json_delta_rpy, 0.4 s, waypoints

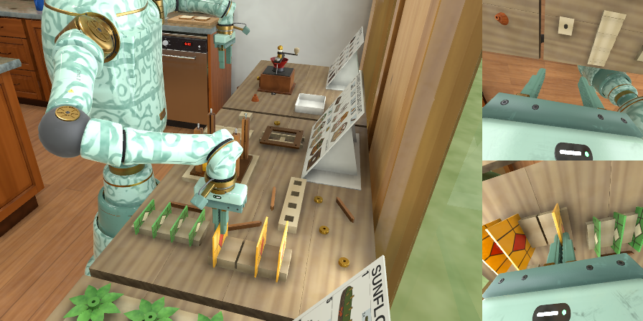R 406 -433 889, 0 0 -100, -99 17 0, 3. L 305 400 1041, 2 1 -100, -24 -97 -1, 64. Base. Camera 502 -1088 1468, -7 86 -51, 99 10 3

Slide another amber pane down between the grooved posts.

{"right": {"position": {"x": -9.9, "y": 37.2, "z": 123.3}, "rotation": {"roll": 0.1, "pitch": -0.2, "yaw": 0.2}, "grip": 0.00}, "left": {"position": {"x": 0.1, "y": 0.3, "z": 0.0}}, "base": {"forward": 0.0, "left": -0.1, "turn_left": 0.0}}
